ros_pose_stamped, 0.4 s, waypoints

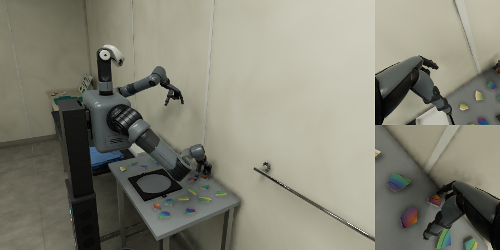R 572 -108 32, -14 -4 -99, 95 26 -14, 71, tips 17 -13 122, 29 105 124, 6 44 75, -13 40 67. L 531 194 434, 0 0 -100, -100 0 0, 71, tips 17 13 122, 29 -105 124, 6 -44 75, -13 -40 67. Base. Camera -241 -1179 854, 51 79 -34, 85 -53 4
right_pose: {position: {x: 0.5720, y: -0.1079, z: 0.0323}, orientation: {x: -0.604, y: -0.794, z: 0.058, w: 0.043}}
right_gripper: {position: 0.0709}
right_thumb: {thumb_x: 0.0168, thumb_y: -0.0129, thumb_z: 0.1219}
right_index: {index_x: 0.0290, index_y: 0.1049, index_z: 0.1235}
right_middle: {middle_x: 0.0056, middle_y: 0.0440, middle_z: 0.0753}
right_ring: {ring_x: -0.0131, ring_y: 0.0402, ring_z: 0.0666}
left_pose: {position: {x: 0.5306, y: 0.1938, z: 0.4344}, orientation: {x: 0.707, y: -0.707, z: 0.000, w: 0.001}}
left_gripper: {position: 0.0709}
left_thumb: {thumb_x: 0.0169, thumb_y: 0.0130, thumb_z: 0.1218}
left_index: {index_x: 0.0290, index_y: -0.1049, index_z: 0.1235}
left_middle: {middle_x: 0.0056, middle_y: -0.0439, middle_z: 0.0753}
left_ring: {ring_x: -0.0131, ring_y: -0.0399, ring_z: 0.0670}
base: {forward: 0.0000, left: 0.0000, turn_left: 0.000}

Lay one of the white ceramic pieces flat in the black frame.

right_pose: {position: {x: 0.5722, y: -0.1080, z: 0.0177}, orientation: {x: -0.604, y: -0.794, z: 0.058, w: 0.043}}
right_gripper: {position: 0.0711}
right_thumb: {thumb_x: 0.0168, thumb_y: -0.0127, thumb_z: 0.1219}
right_index: {index_x: 0.0291, index_y: 0.1050, index_z: 0.1235}
right_middle: {middle_x: 0.0056, middle_y: 0.0440, middle_z: 0.0752}
right_ring: {ring_x: -0.0129, ring_y: 0.0402, ring_z: 0.0665}
left_gripper: {position: 0.0711}
left_thumb: {thumb_x: 0.0170, thumb_y: 0.0127, thumb_z: 0.1220}
left_index: {index_x: 0.0291, index_y: -0.1050, index_z: 0.1235}
left_middle: {middle_x: 0.0056, middle_y: -0.0439, middle_z: 0.0752}
left_ring: {ring_x: -0.0130, ring_y: -0.0399, ring_z: 0.0669}
